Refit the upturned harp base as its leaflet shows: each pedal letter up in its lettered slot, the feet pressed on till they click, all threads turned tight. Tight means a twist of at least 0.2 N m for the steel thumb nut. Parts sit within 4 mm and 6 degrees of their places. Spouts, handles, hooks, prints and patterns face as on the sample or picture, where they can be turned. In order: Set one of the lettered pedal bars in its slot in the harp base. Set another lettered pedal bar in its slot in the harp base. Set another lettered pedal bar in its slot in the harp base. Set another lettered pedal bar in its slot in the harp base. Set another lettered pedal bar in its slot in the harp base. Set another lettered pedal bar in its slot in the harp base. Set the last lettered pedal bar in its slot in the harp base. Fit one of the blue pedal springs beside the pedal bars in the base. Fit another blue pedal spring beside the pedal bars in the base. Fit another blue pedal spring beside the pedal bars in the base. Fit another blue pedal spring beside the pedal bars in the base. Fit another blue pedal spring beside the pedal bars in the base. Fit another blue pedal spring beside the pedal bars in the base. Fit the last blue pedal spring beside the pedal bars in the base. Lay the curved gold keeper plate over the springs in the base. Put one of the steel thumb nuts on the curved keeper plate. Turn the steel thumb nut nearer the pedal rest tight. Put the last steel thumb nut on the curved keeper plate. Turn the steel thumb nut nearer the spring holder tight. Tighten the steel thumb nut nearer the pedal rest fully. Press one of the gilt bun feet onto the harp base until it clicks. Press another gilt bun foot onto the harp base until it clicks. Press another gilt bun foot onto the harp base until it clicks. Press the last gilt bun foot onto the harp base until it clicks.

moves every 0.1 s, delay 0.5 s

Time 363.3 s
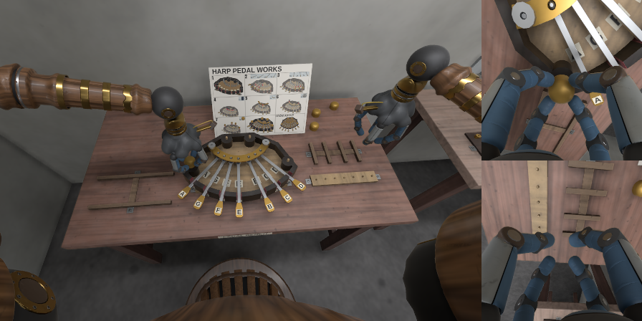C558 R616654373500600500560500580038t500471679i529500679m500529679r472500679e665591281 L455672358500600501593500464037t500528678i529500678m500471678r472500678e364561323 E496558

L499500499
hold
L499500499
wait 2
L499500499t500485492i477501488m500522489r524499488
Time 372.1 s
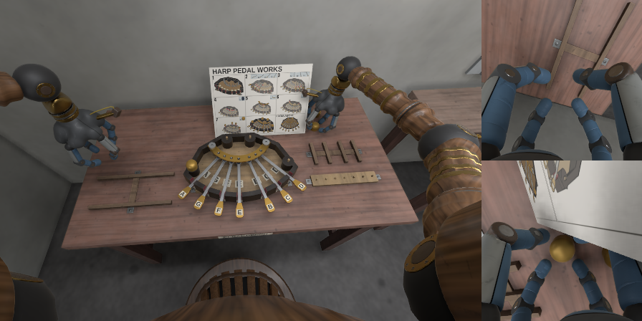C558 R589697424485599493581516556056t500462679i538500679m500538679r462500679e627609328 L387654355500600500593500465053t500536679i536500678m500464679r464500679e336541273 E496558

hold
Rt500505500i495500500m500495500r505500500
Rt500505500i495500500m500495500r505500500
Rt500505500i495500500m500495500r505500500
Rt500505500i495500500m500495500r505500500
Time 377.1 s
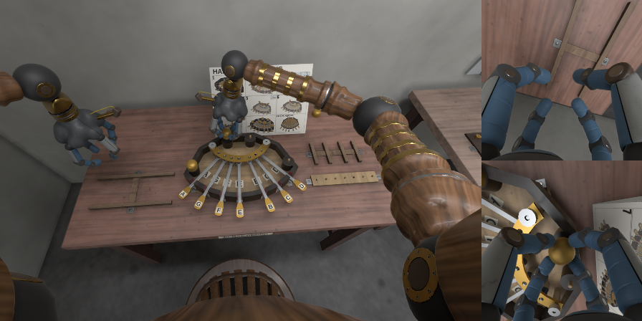C558 R488672392486599491577516562035t500473678i528500678m500527678r472500678e590607349 L387654355500600500593500465053t500536679i536500678m500464679r464500679e336541273 E496558

R501505499
R501505499
R501507499
R501510499
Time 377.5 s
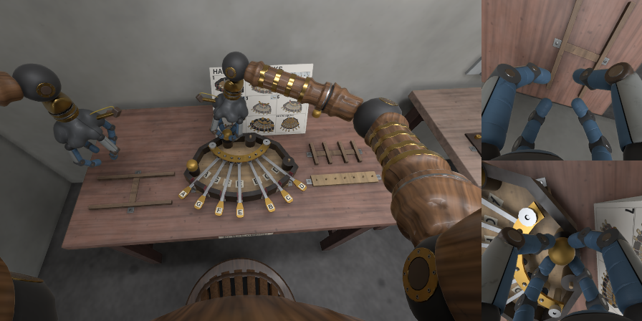C558 R488673392486599491577516562034t500473678i527500678m500527678r473500678e591608349 L387654355500600500594500465053t500536679i536500678m500464679r464500679e336541273 E496558

R501512499500500499500
R501500500500500500500m500467479r534500479
hold
hold
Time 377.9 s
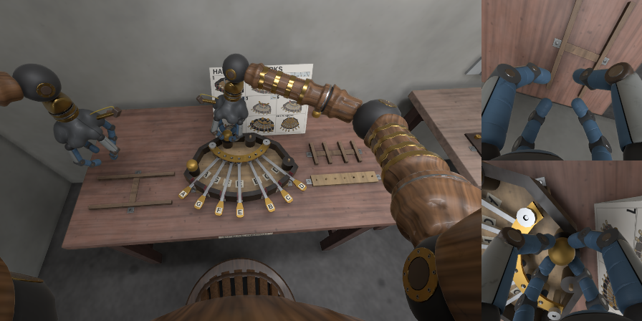C558 R488674392486599491577516562034t500473678i527500678m500527677r473500677e591609349 L387654355500600500594500465053t500536679i536500678m500464679r464500679e336541274 E496558

hold
hold
hold
R502499498500500499500
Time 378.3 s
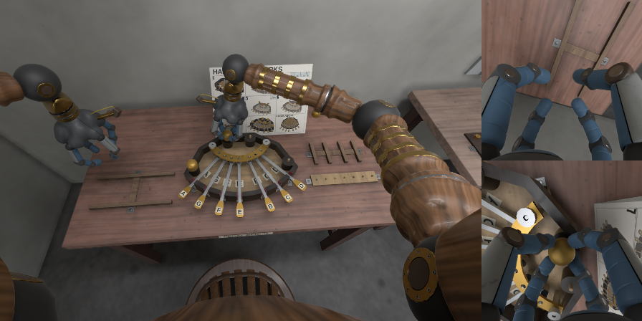C558 R488674392486599492576516562033t500473678i527499678m500526677r473500677e590609349 L387654355500600500594500465053t500536679i536500678m500464679r464500679e336542274 E496558

R501497498
R501497499
hold
hold
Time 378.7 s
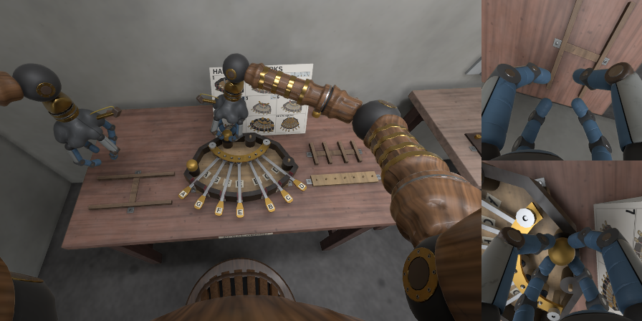C558 R488674392486599491576517562033t500473678i527499678m500526677r473500677e591609348 L387654355500600500594500465053t500536679i536500678m500464679r464500679e336541274 E496558

hold
hold
hold
hold
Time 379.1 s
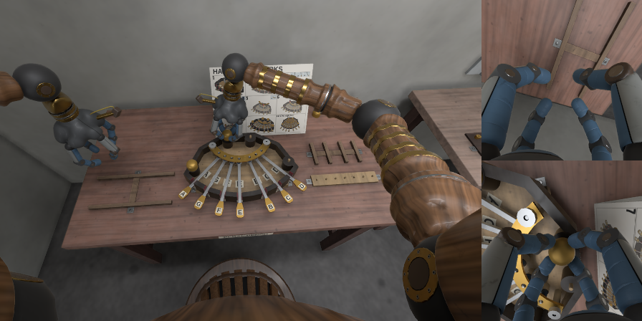C558 R488674392487599491577516562033t500473678i527500678m500526677r473500677e590608348 L387654355500600500593500465053t500536679i536500678m500464679r464500679e337541273 E496558

R502500499
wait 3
R500496499
R500493499
hold
hold
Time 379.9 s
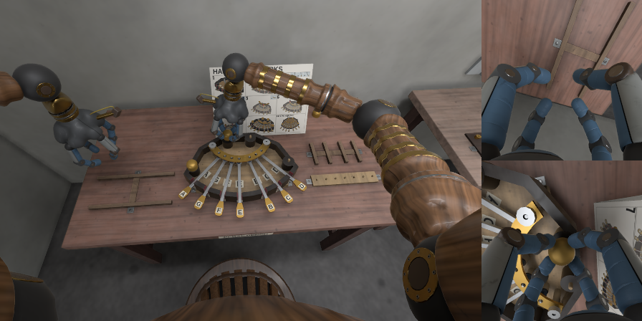C558 R489674392487599491577516562033t500473678i527500678m500526677r473500677e591609348 L387654355500600500593500465053t500536679i536500678m500464679r464500679e336541273 E496558

R501499499
hold
Rt500525485i463500476m499464477r536500477
R501500499t500527483i461500473m499462474r538500474
R501501499m499461474r539500474
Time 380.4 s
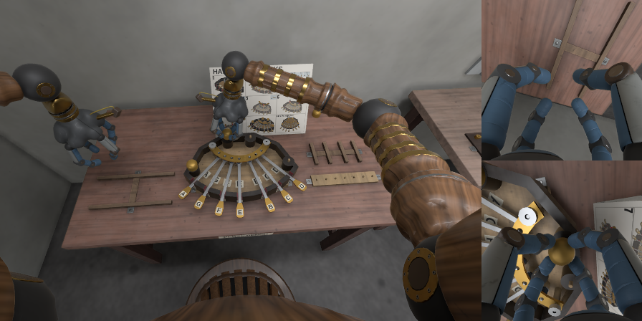C558 R489672392487599491577516562033t500473678i527500678m500526677r473500677e590608349 L387654355500600500593500465053t500536679i536500678m500464679r464500679e337541273 E496558

R501503499
R501504499
R501505499
R501505499
R501505499
R501508499
R501510499
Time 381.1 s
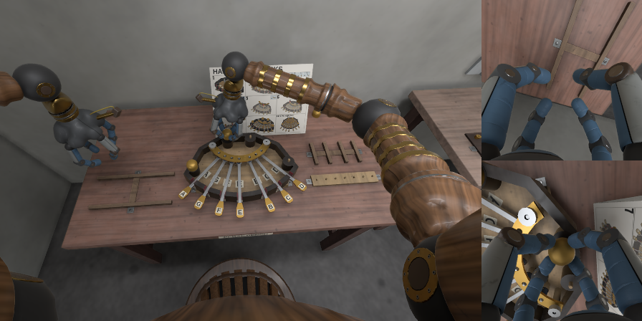C558 R488673392487599491577516562033t500474677i527500677m500526677r473500677e590608348 L387654355500600500593500465053t500536679i536500678m500464679r464500679e336541273 E496558

R501512499
R501515499e497502500
R501517499e497503499
R501500500500500500500e498502500
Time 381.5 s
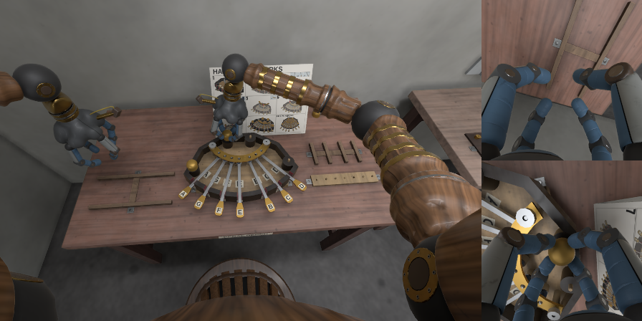C558 R488675392486599492576516562033t500474677i527500677m500526677r473500677e590609348 L387654355500600500594500465053t500536679i536500678m500464679r464500679e336541274 E496558

hold
hold
hold
hold
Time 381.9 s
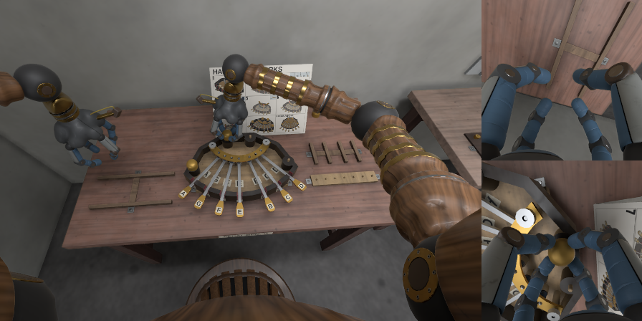C558 R488675393486599492576516563033t500474677i526500677m500526677r473499677e590609349 L387654356500600500593500465053t500536679i536500678m500464679r464500679e336542275 E496558

hold
R502500497500500499500
R502499497
R502498498
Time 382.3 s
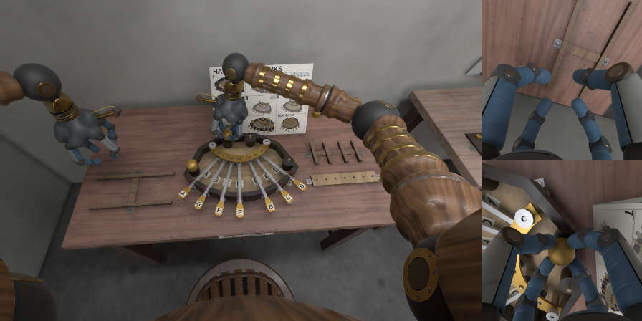C558 R488674392486599491576517563033t500473677i526500677m500526677r473499677e590609348 L387654355500600500593500465053t500536679i536500678m500464679r464500679e337541273 E496558

hold
hold
R501499499
hold
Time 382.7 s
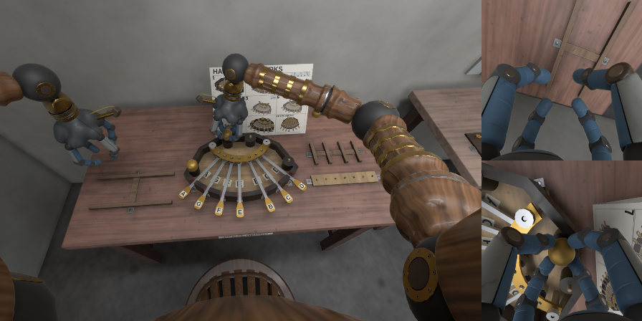C558 R488674392486599492576516563033t500473677i527500677m500526677r473500677e590609348 L387654355500600500594500465053t500536679i536500678m500464679r464500679e336541273 E496558

R500496499
R501493499
R501494499
hold
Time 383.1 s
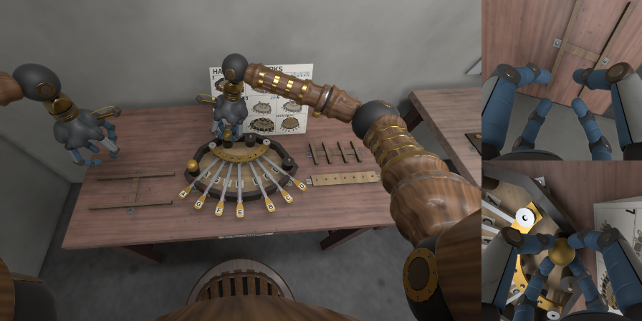C558 R488674392487599492576516563033t500473677i526500677m500526677r473500677e590609348 L387654355500600500593500465053t500536679i536500678m500464679r464500679e336541273 E496558

hold
hold
hold
R502501499
